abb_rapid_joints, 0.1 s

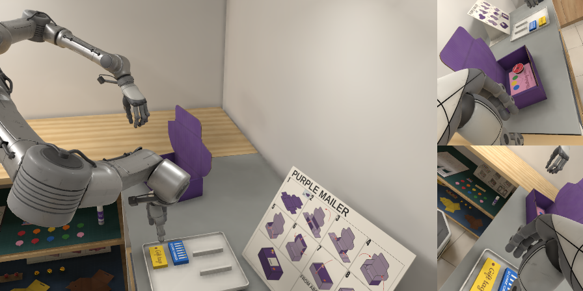R joints 23 83 -49 125 97 -42 -47, 436 -329 124, -1 0 -100, 18 98 0, 62, tips 12 12 134, 25 89 135, 6 90 135, -11 91 131. L joints 57 77 -74 112 104 -38 -37, 570 296 176, 0 0 -100, -31 95 0, 28, tips 15 -28 134, 25 -73 135, 7 -73 135, -11 -73 132. Torso joints 834. Base. Camera 130 -1231 817, 43 80 -43, 89 -46 3
T_ROB_R: MoveAbsJ [23.1,82.8,-49.1,125.0,96.9,-41.9,-46.6], vmax, fine, tool0;
T_ROB_R: g_MoveTo 61.6;
T_ROB_R: Set_thumb [12.2,11.7,133.8];
T_ROB_R: Set_index [24.9,89.5,135.4];
T_ROB_R: Set_middle [6.4,89.6,135.5];
T_ROB_R: Set_ring [-11.0,90.6,131.3];
T_ROB_L: MoveAbsJ [56.8,76.6,-73.7,111.6,103.7,-38.5,-36.9], vmax, fine, tool0;
T_ROB_L: g_MoveTo 28.1;
T_ROB_L: Set_thumb [14.9,-28.4,134.0];
T_ROB_L: Set_index [25.2,-72.6,135.1];
T_ROB_L: Set_middle [6.6,-72.9,135.4];
T_ROB_L: Set_ring [-11.0,-73.3,131.7];
Set_torso [834.2];
Set_base [0.0,0.0,0.0];

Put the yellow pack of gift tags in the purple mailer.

T_ROB_R: MoveAbsJ [22.7,80.8,-50.2,123.9,94.7,-41.5,-46.2], vmax, fine, tool0;
T_ROB_R: g_MoveTo 70.8;
T_ROB_R: Set_thumb [11.2,5.7,133.8];
T_ROB_R: Set_index [24.9,95.5,135.4];
T_ROB_R: Set_middle [6.5,95.7,135.5];
T_ROB_R: Set_ring [-11.0,96.6,131.3];
T_ROB_L: g_MoveTo 28.5;
T_ROB_L: Set_thumb [15.1,-28.3,134.0];
T_ROB_L: Set_middle [6.7,-73.7,136.2];
Set_base [0.3,0.0,0.0];
